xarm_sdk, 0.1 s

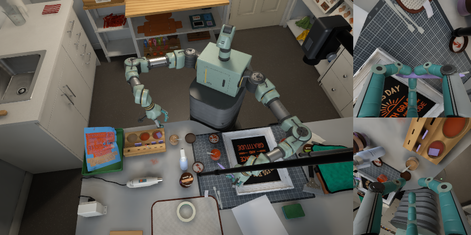R 478 -163 213, -7 33 -94, -81 -57 -13, 32, tips 0 -24 146, 20 12 146, -21 12 146. L 528 326 79, 11 -26 -96, 37 -89 28, 11, tips 0 13 131, 10 -4 131, -15 -8 132. Base. Camera 945 308 1280, -43 -33 -84, -52 85 -7
right.set_servo_cartesian([478.2, -163.2, 213.2, -172.0, 17.8, -52.4])
right.set_gripper_position(191)
right.move_thumb(0.0, -24.0, 146.1)
right.move_index(20.1, 11.6, 146.5)
right.move_middle(-21.4, 12.4, 146.2)
left.set_servo_cartesian([528.3, 326.4, 78.9, 163.5, 0.1, 22.4])
left.set_gripper_position(69)
left.move_thumb(0.0, 13.5, 130.9)
left.move_index(10.2, -3.7, 131.2)
left.move_middle(-15.0, -7.7, 132.3)
base.move(0.0, 0.0, 0.0)

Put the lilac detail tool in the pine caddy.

right.set_servo_cartesian([453.5, -136.8, 252.9, -179.2, 26.8, -74.2])
right.set_gripper_position(196)
right.move_thumb(0.0, -24.4, 146.1)
right.move_index(20.6, 12.0, 146.5)
right.move_middle(-21.5, 11.7, 146.9)
left.set_servo_cartesian([487.8, 287.7, 109.1, 156.6, 8.8, 36.9])
left.set_gripper_position(0)
left.move_thumb(0.0, 10.6, 128.8)
left.move_index(3.9, -2.0, 127.3)
left.move_middle(-7.6, -4.6, 127.3)
